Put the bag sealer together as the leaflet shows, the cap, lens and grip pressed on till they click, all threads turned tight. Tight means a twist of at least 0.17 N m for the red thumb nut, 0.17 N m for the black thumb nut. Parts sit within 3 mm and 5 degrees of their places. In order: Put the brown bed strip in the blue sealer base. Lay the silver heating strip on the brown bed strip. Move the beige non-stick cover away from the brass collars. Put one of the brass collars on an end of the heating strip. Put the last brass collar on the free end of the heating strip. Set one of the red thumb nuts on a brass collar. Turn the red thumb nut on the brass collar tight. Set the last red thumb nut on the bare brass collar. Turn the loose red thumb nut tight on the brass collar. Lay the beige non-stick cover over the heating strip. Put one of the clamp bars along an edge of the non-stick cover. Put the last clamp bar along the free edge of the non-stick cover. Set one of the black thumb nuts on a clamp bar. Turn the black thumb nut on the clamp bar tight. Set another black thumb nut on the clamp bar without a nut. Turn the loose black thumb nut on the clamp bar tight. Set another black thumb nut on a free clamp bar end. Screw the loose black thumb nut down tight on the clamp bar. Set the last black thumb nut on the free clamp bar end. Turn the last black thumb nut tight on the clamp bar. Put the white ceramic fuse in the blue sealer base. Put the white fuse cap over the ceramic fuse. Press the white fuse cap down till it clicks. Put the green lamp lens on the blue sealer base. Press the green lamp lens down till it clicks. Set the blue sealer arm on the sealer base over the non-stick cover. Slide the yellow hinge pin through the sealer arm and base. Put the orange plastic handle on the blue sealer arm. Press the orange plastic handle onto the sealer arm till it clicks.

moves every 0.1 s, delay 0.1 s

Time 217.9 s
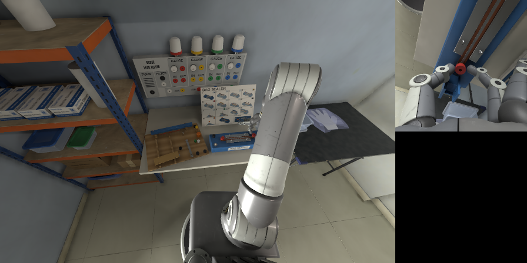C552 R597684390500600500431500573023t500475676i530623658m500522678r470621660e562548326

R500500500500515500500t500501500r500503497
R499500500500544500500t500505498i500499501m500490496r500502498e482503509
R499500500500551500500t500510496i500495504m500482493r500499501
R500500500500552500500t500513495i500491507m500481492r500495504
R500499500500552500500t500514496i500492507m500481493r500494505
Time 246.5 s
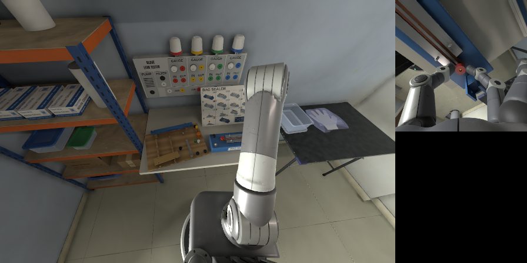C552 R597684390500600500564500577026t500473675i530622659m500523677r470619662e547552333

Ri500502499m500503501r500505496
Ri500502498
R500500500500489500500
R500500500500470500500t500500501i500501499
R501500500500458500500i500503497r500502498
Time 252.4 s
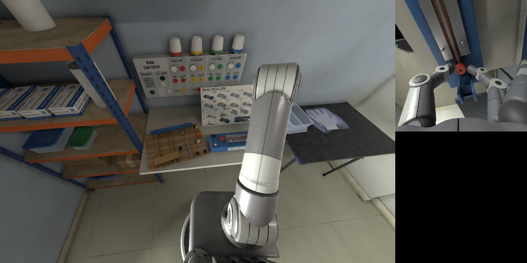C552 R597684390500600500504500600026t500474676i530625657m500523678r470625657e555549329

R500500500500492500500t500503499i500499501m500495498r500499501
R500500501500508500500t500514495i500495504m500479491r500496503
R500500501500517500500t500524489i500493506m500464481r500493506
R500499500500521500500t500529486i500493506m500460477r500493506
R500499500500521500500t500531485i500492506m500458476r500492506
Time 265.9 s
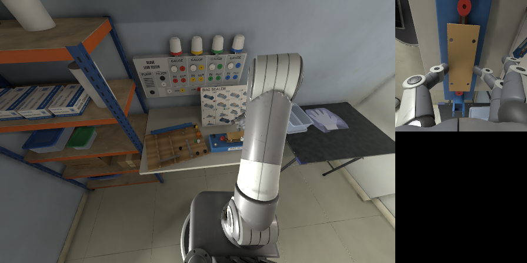C552 R572679386498600502488497599053t500460676i530598675m500537678r470594676e543541321

hold
R499502500
R499505500
R499507500501500501500
R500508499
R500509499
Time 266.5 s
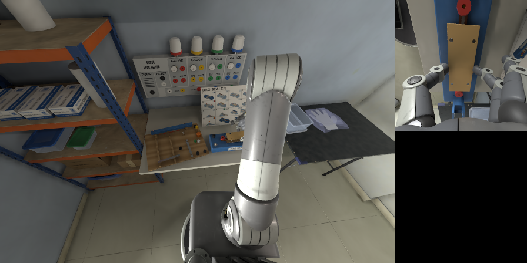C552 R572681386497600503488496599053t500460676i530598675m500537678r470594676e544542322

R499508500
R500508500
R500507500
R500505500
R500504500
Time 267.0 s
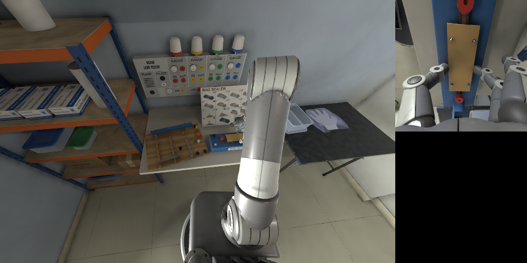C552 R572686386497600503488496599053t500460676i530598675m500537678r470594676e544544325

hold
hold
hold
hold
hold
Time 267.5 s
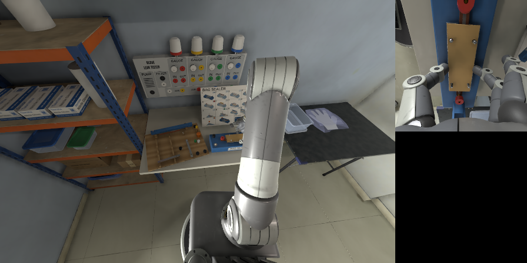C552 R572686386497600503488496599054t500460676i530598675m500537678r470594676e544544325

Rt500505499m500492498
Rt500499500m500499500
Rt500498500m500501500
Rt500497500m500503500
Rt500497500m500504500
Rt500494500i500508496m500507500r500509496
Ri500515491r500517491
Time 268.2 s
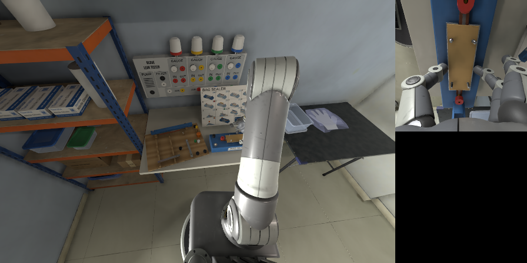C552 R572686386497600503488496599063t500456676i530600675m500542678r470596676e544544325

Ri500515490r500517490
Ri500513491r500516489
Ri500513490r500515489
Ri500510492
Rr500507495
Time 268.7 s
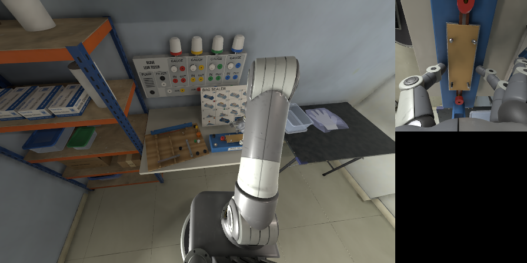C552 R572686386497600503488496599070t500452676i530621660m500545678r470622659e544544325

R500497500i500503497
R500491500i500502498r500501499
R500487500
R500486499r500502498
R500489500
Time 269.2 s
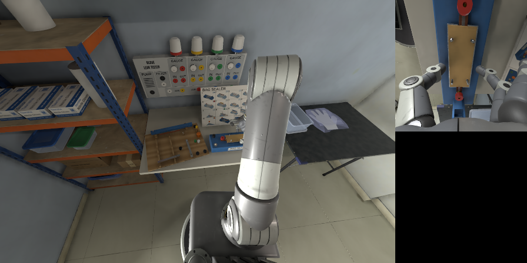C552 R572681386497600504488496599070t500452676i530624657m500546678r470623659e544541322

R500495500
Rr500503497
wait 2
Rt500498501m500502501
Rt500487504m500513503
Rt500471504m500529503
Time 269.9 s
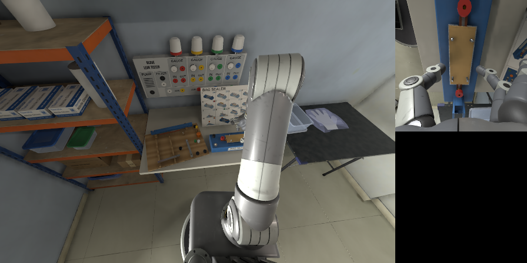C552 R572680386497600503488496599077t500449677i530624657m500549679r470622659e543541321

Rt500461500m500538500
Rt500471498m500531497
hold
Rt500491497m500507498
hold
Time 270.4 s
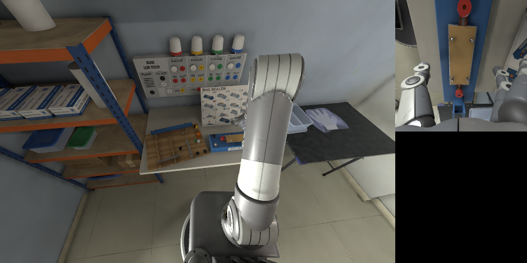C552 R572680386497600503488496599152t500412678i530624657m500589679r470622659e543541321

hold
R499497500t500506499m500492500r500502498
R497494499t500511500m500488500
R490493497500499500500t500510499m500489499
R483494495t500509499m500490499
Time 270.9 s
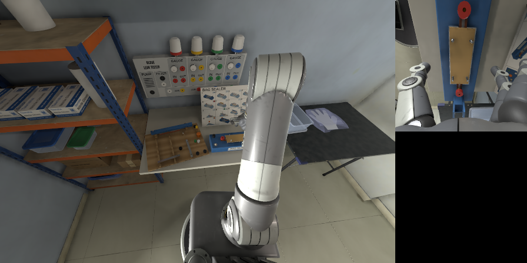C552 R570678386497600503488496599137t500418677i530624657m500579679r470621660e542540319

R474496493500498500500t500507499m500489499
R467497491500498500500t500507500m500488500
R463499489500498500500t500506500m500488500
R462501489500498500500t500507500m500487500
R461502489500498500500t500507499m500488500
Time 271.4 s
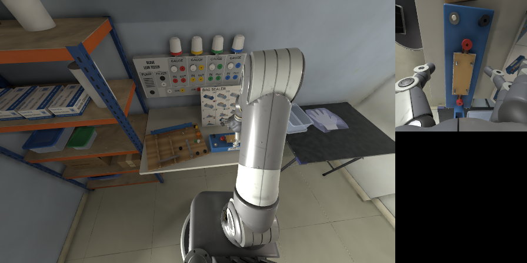C552 R552677380497600504484496599110t500428676i530624657m500561678r470621660e535536313

R461501489500498500500t500508499m500488500
R461501489500498500500t500509500m500488498
R461501489499498500500t500509500m500488493
R461501488499498500500t500510500m500488488e481498491
R461501489500497500500t500510500m500487485
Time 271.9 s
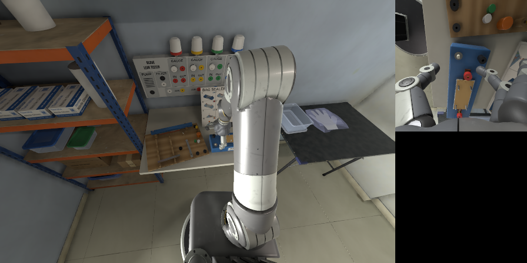C552 R530678374497600503480496598078t500440676i530624657m500541671r470621660e526533308

R461501489t500510500m500489489
R461502489500498500500t500509498m500490494
R461502489500498500500t500512491m500491498
R461501489500498500500t500512487m500494500
R461501488500497500500t500512484m500496500
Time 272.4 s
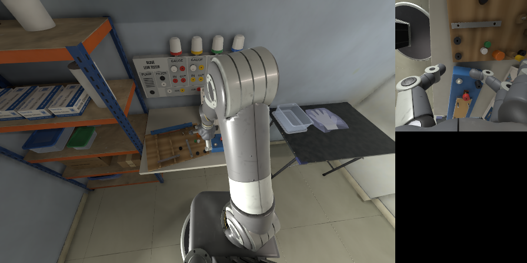C552 R508679368498600504476496597045t500457669i530624657m500526660r470621660e517533303

R461501488t500511489m500498500
R461501489500498500500t500509494
R461501489500497500500t500507499
R461501489t500505501
R461501489500498500500t500505501
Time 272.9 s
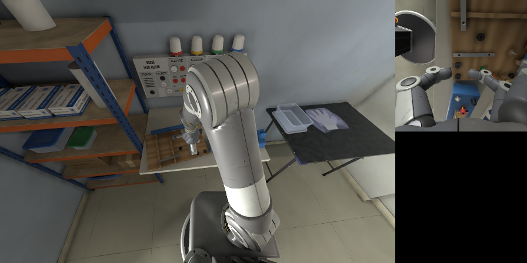C552 R486679361498600504472496596030t500471658i530624657m500524660r470621660e508534299

R461501489500498500500t500504500i500499501m500497499
R461502489500498500500i500501500m500499500
R462505488500497500500t500501499i500499501m500497499
R463507489t500501500i500500499m500501500r500504496
R466513490500498501500
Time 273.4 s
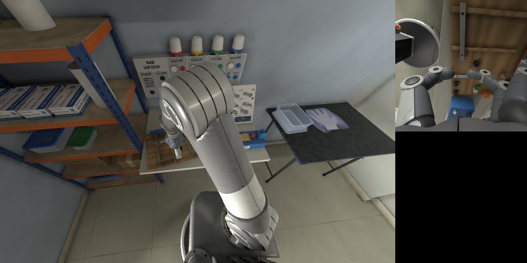C552 R464681355499600504468496595024t500474658i530622659m500522660r470621660e498537297

R469518492500498501500i500504496e477514502
R475520493500498500500i500505496r500505496
R480519494500498500500
R486514496r500503497
R491509497i500501499
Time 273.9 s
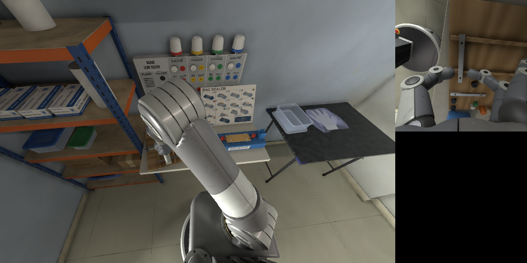C552 R451691351499600503465497594025t500474658i530625657m500523660r470625657e488545298

R495504498
hold
hold
hold
R501503501500499500500
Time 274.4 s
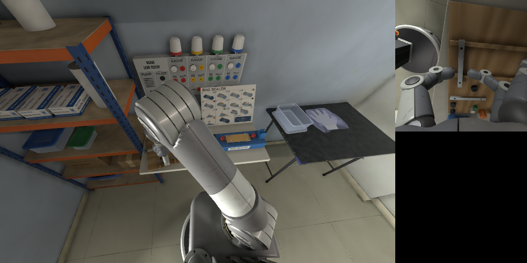C552 R450692350498600503465496594025t500474658i530625657m500523660r470625657e487546298

R502508502
R502513502
R502516502
R503517502
R503515502
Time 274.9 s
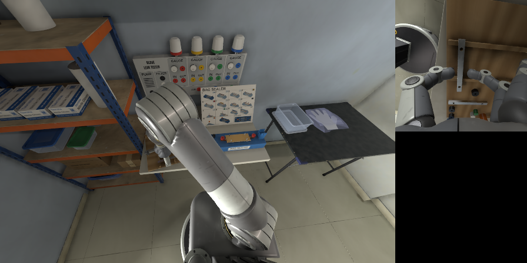C552 R451700352499600503464497593025t500474658i530625657m500523660r470625657e484550303

R501510501
R500505500500499500500
hold
hold
R500500500t500504500m500496500
Rt500505500m500495500
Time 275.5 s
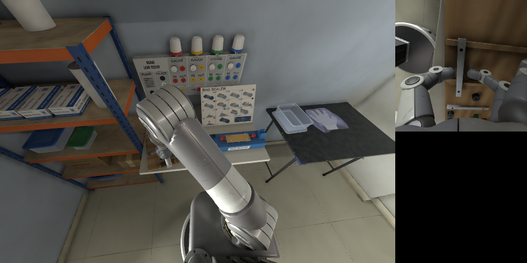C552 R451703352499600503463497593025t500475658i530625657m500523660r470625657e483552304

hold
Rt500504500m500495500
Rt500503500m500495500
Rt500503500
Rt500504499m500495500
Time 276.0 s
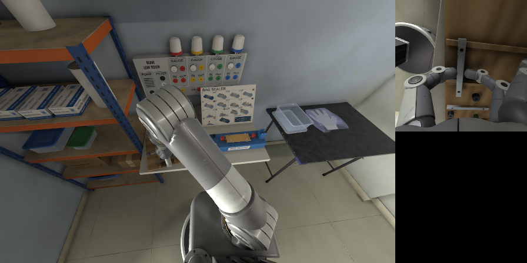C552 R451703352499600503463497593012t500480658i530625657m500516660r470625657e483552304

Rt500501499m500495500
Rt500503498i500498502m500494497r500497502
Rt500507495i500494505m500488492r500493506
Rt500511494i500493506m500483489r500493506
Rt500509495i500493506m500487492r500492506
Rt500511495i500492506m500485492r500492506
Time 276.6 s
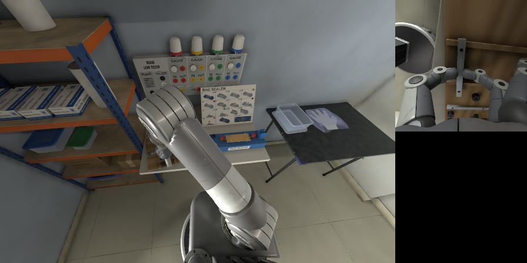C552 R451703352499600503463497593007t500482657i530619662m500512659r470619662e483552304

Ri500492506m500484491r500492506
Rt500512494i500492505m500483490r500492505
Ri500492505m500482490r500492505
Ri500492505r500492505
R500500500i500492505r500492505
